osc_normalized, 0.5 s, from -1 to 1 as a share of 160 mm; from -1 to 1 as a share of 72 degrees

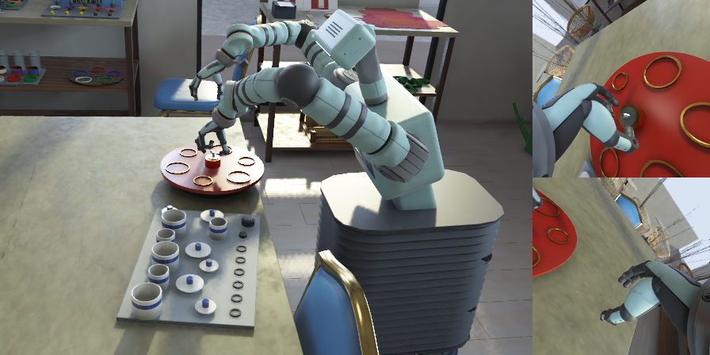R 559 -333 150, 0 0 -100, 100 9 0, 57, tips 13 4 105, 17 74 105, 3 74 105. L 558 -71 78, -10 12 -99, -80 58 15, 27, tips 13 -12 91, 13 -69 91, 5 -36 59. Base. Camera 676 1303 765, -17 -86 -48, -99 16 7

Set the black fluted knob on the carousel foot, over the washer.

[-0.002, 0.001, 0.001, 0.000, 0.000, 0.000, -0.42, 0.000, 0.000, 0.000, 0.000, 0.000, 0.000, 0.000, 0.000, 0.000, 0.003, 0.002, 0.159, 0.000, 0.000, 0.000, -0.35, -0.003, 0.125, 0.083, 0.002, -0.105, 0.084, 0.000, -0.001, 0.006, 0.000, 0.000, 0.000]
